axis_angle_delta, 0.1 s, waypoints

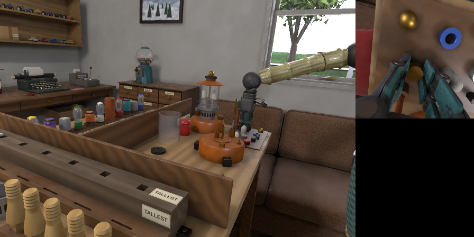R 668 -367 21, 1 0 -100, -21 98 0, 24. Camera 170 701 358, 64 -72 -27, -73 -68 5

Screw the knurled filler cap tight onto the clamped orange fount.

position: -0.7 0.7 5.0; rotation: 0.22 0.85 -0.49 0.5; gripper: 0.0
